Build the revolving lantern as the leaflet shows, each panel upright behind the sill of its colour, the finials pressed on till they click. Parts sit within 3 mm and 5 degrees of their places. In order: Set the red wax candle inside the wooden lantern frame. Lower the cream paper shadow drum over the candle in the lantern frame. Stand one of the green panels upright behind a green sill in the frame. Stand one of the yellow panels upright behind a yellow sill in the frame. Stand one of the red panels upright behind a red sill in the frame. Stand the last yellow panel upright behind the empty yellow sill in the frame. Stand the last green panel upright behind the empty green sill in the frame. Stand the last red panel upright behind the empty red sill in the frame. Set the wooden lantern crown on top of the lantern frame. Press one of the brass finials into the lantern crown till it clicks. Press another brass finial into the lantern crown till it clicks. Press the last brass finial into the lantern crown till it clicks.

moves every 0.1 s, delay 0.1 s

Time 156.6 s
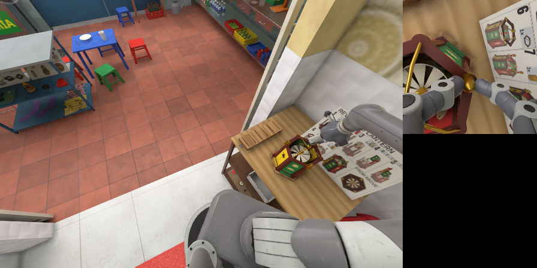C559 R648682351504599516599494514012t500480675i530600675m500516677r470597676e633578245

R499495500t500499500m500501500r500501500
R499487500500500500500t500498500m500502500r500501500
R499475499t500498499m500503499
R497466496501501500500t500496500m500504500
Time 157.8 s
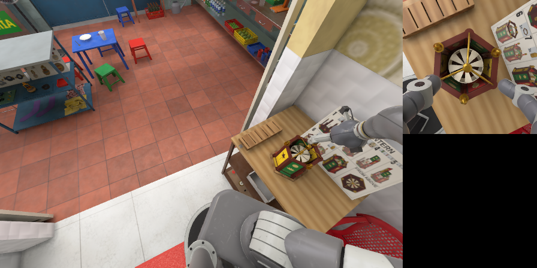C559 R625649332503594534600496502078t500448676i530621660m500550678r470624658e612557210

R465488470506503503500
R469490475505502503500e492509474
R477492482503501503500e505519481
R484495488502500502500e511520491
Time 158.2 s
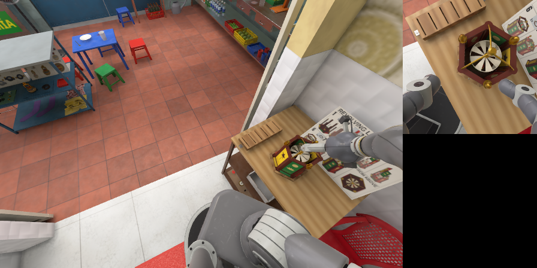C559 R613644321502591541600499498079t500448676i530625657m500550678r470625657e604560193

R490499494e512512501
Re511503509
R496500502
hold
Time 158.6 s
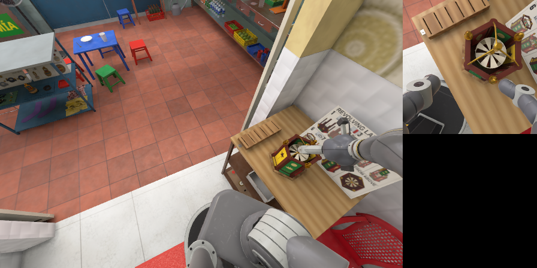C558 R609644322500591542600500498079t500448676i530625657m500550678r470625657e603563195

hold
hold
hold
hold
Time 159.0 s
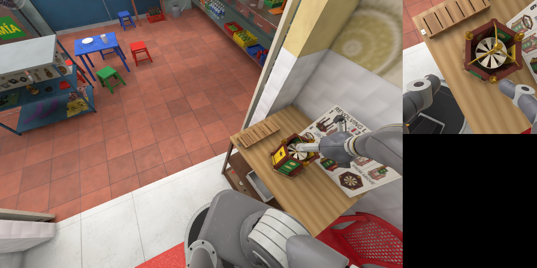C558 R607644325500591542600501498079t500448676i530625657m500550678r470625657e601561201

R497501502
hold
hold
hold
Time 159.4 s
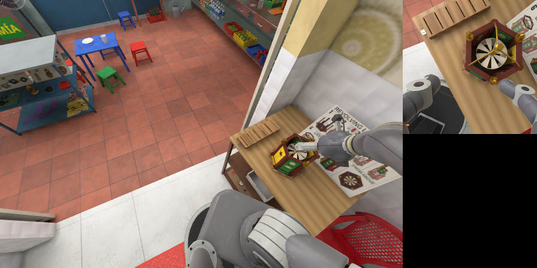C558 R607645325500591542600500498079t500448676i530625657m500550678r470625657e602561201

hold
hold
hold
hold
